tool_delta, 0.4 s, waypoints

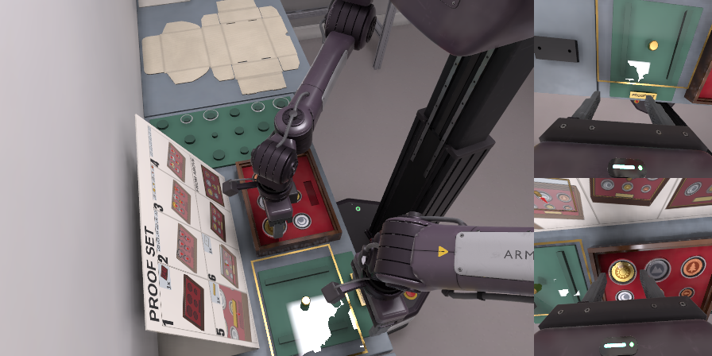R 8 769 439, 0 100 0, -23 0 97, 60. L 174 724 234, 0 100 0, -23 -1 97, 81. Base. Camera 822, -1 81 58, 100 1 0

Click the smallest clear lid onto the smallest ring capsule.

R534650484500500500485 L500500500500500500500 B500500500
